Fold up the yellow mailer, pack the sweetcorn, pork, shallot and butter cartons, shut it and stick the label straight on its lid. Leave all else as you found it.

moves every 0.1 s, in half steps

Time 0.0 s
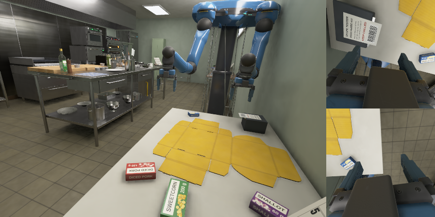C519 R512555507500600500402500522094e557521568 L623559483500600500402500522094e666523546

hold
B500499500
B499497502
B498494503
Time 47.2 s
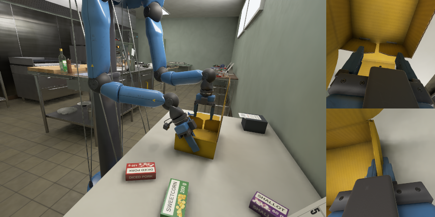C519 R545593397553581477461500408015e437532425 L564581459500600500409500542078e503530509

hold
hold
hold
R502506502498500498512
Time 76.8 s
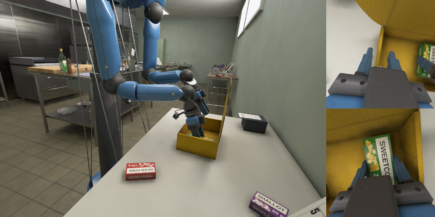C519 R552594412535593486462500408058e452532424 L568573456554581477461500408038e482532528

R500514500
hold
R498498500
hold
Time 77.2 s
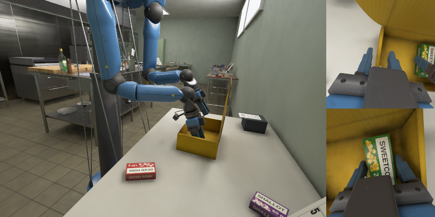C519 R552594412535593486462500408070e452532424 L568573457554581477461500408038e482532528

hold
hold
hold
R500458500 L490478526
R498418498500500500514 L480454552
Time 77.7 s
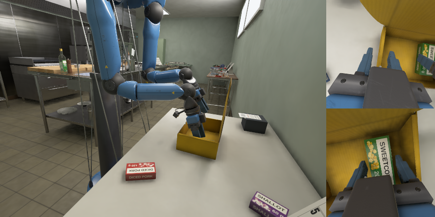C519 R552588412535593486462500408070e452532424 L567570460554581477461500408038e480532530

R485408492500496502500 L476446561
R469420483501492504500 L475446559
R447450464501488506500 L477448559
R429482449499484508500 L481452554
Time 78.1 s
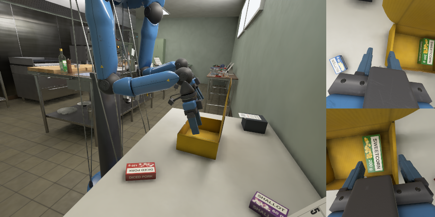C519 R543574406533594489469499405084e447532424 L561558474554581476460499408038e471530536

R421498442499482508500 L487472533
R419500443501482508500 L495492509
R420500445502482510500
R420500445500482510500
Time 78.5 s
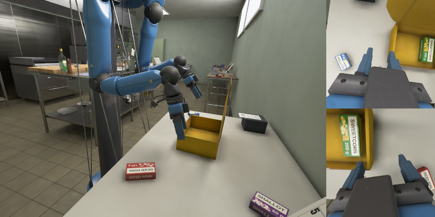C519 R525574394528596494483499401084e437532427 L560556476554581477461500408038e468529538

R420500445500482510500
R418502445500482510500
R419502443499482508500
R421502440500482510500
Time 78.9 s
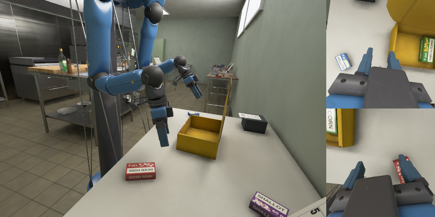C519 R507575381523597498497499400084e433531432 L560556476554581477461500408038e468529538

R421502438500482510500
R423502438500482510500
R424504436500482510500
R429504439500484510500
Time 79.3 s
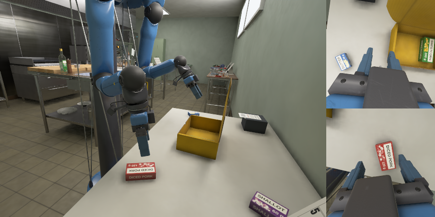C519 R491575368517599501511499401084e437531433 L560556476554581477461500408038e468529538

R455502463501492508500
R486500486501498504500
R498500498
hold
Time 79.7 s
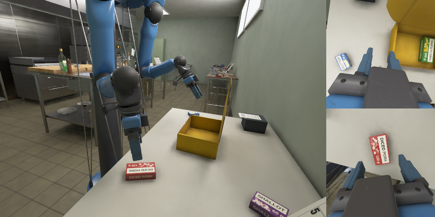C519 R487575364514599502514500401084e439532431 L560556476554581477461500408038e468529538

hold
hold
R502522500
R506542501
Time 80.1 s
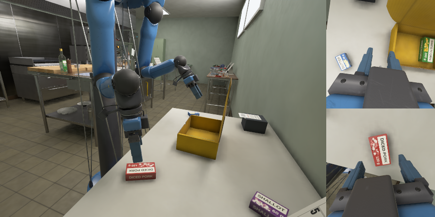C519 R487579365514599502514500401084e439532431 L560556476554581477461500408038e468529538

R507548503
R507548503
R509556503
R508560501
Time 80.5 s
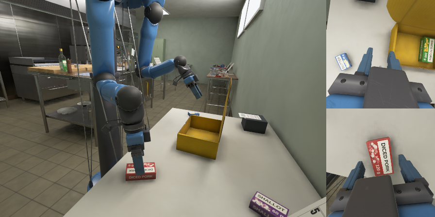C519 R489591365514599502514500401084e439532432 L560556476554581477461500408038e468529538

R508550501
R506536501
R502518500
hold
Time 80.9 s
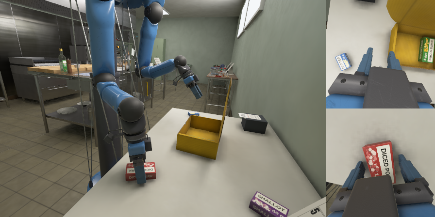C519 R490598365514599502514500401084e439532431 L560556476554581477461500408038e468529538

hold
R500500502500500500466
R500500500
hold
hold
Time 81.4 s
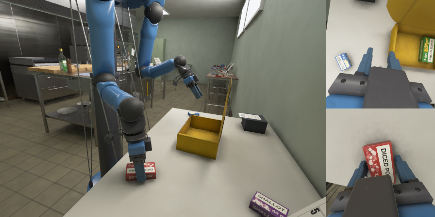C519 R490598365514599502514500401061e439532431 L560556476554581477461500408038e468529538

hold
hold
hold
R500500500500500500493
R500500500500500500504
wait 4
R503456506
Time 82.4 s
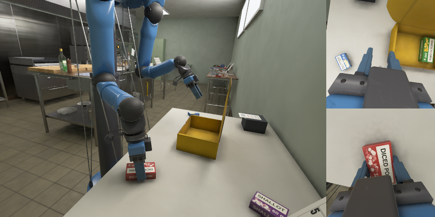C519 R490597365514599502514500401056e439532431 L560556476554581477461500408038e468529538

R513416516500502500500
R535422539500506500500
R557446561500512500500
R567462574500514500500
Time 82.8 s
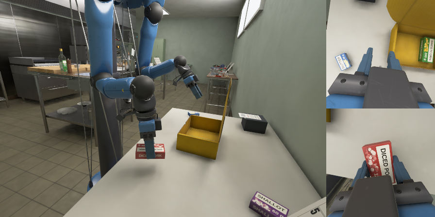C519 R499582375513599500507499400056e436531432 L560556476554581477461500408038e468529538

R570470578502514500500
R572472577502514498500
R569472576502514498500
R570472578502514500500
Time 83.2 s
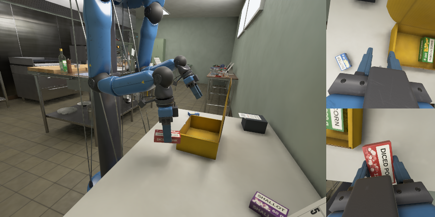C519 R514576392513599499496500400056e435532429 L560556476554581477461500408038e468529538

R572472579502514500500
R572476579502514500500
R574484577502516498500
R576492577500516498500
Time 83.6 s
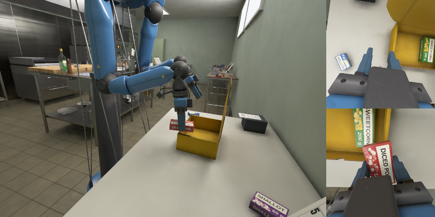C519 R530572409513599497484499401056e444532424 L560556476554581477461500408038e468529538

R578500576500514498500
R578502576502516500500
R578502576502516500500
R580502576502514498500
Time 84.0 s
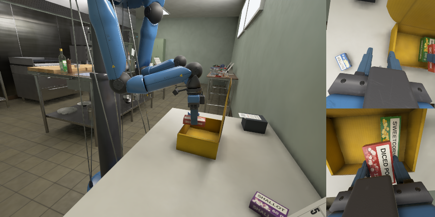C519 R547573426513599496473499404056e459531424 L560556476554581477461500408038e468529538

R578504576502514498500
R578504576500516498500
R573502571500516498500
R544498545
